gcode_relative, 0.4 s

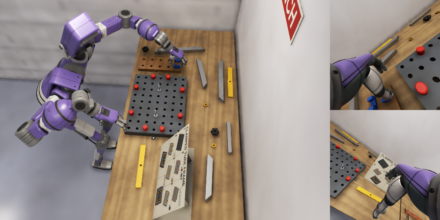R 346 -381 367, 0 0 -100, 100 0 0, 96, tips 15 -12 123, 21 106 124, 4 106 125, -13 107 122. L 606 264 110, 0 0 -100, -100 9 0, 62, tips 15 -8 124, 24 -85 125, 6 -85 125, -10 -40 66. Base. Camera 683 -1081 1529, -7 56 -82, 100 9 -2

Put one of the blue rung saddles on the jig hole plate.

T2 G91 G1 X-4.2 Y42.3 Z-28.5 A0.0 B0.0 C4.0 S61.5
